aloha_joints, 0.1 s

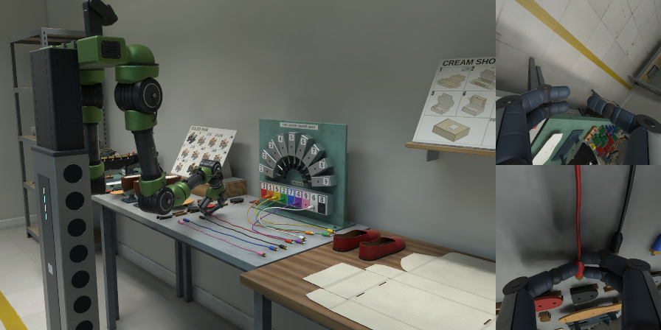R joints -20 4 102 4 -71 -156, 498 -16 7, -15 29 -94, -99 -5 15, 3, tips 0 -9 125, 12 10 130, -12 12 131. L joints 69 0 121 -45 -69 -132, 142 703 141, -13 45 -88, -45 76 46, 23, tips 0 20 130, 12 -19 130, -12 -19 130. Torso joints 597. Base. Camera -634 -1623 564, 64 75 -17, 76 -65 -1
[1.211, -0.008, 2.114, -0.791, -1.201, -2.308, 0.18, 0.000, 0.020, 0.130, 0.012, -0.019, 0.130, -0.012, -0.019, 0.130, -0.342, 0.074, 1.785, 0.071, -1.247, -2.722, 0.03, 0.000, -0.009, 0.125, 0.012, 0.010, 0.130, -0.012, 0.012, 0.131, 0.597, 0.000, 0.000, 0.000]

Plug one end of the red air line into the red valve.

[1.211, -0.008, 2.114, -0.791, -1.201, -2.308, 0.18, 0.000, 0.021, 0.130, 0.012, -0.020, 0.130, -0.012, -0.020, 0.130, -0.341, 0.084, 1.825, 0.071, -1.296, -2.720, 0.00, 0.000, 0.006, 0.115, 0.012, -0.005, 0.121, -0.012, -0.005, 0.121, 0.597, 0.000, 0.000, 0.000]
